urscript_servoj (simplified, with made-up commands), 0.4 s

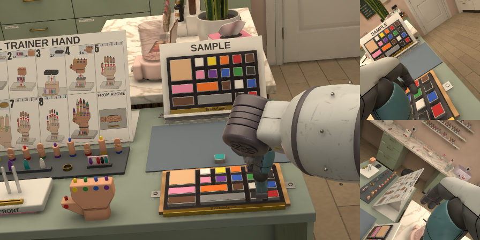R joints 119 54 -54 113 -103 105 -129, 646 -249 467, 0 0 -100, 100 0 0, 119, tips 21 -14 152, 30 130 154, 6 130 155. L joints 93 67 -83 107 118 -57 -67, 591 240 8, -1 -11 -99, 5 99 -12, 33, tips 24 -21 139, 23 -95 140, 9 -54 92. Torso joints 472. Camera 718 1156 628, 2 -89 -45, -100 2 -10
right: servoj([2.0767, 0.9480, -0.9353, 1.9781, -1.8006, 1.8413, -2.2445])
right: rq_move(0)
right: set_thumb([0.021, -0.014, 0.152])
right: set_index([0.030, 0.130, 0.154])
right: set_middle([0.006, 0.130, 0.155])
left: servoj([1.6147, 1.1638, -1.4540, 1.8706, 2.0664, -0.9990, -1.1760])
left: rq_move(183)
left: set_thumb([0.024, -0.021, 0.139])
left: set_index([0.023, -0.095, 0.140])
left: set_middle([0.009, -0.054, 0.092])
set_torso([0.472])

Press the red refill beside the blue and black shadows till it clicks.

right: servoj([2.0770, 0.9475, -0.9354, 1.9785, -1.8004, 1.8419, -2.2436])
left: servoj([1.7176, 1.0993, -1.4387, 1.7142, 2.0819, -1.1473, -1.1809])
left: rq_move(173)
left: set_thumb([0.020, -0.019, 0.143])
left: set_index([0.022, -0.099, 0.145])
left: set_middle([0.009, -0.055, 0.092])
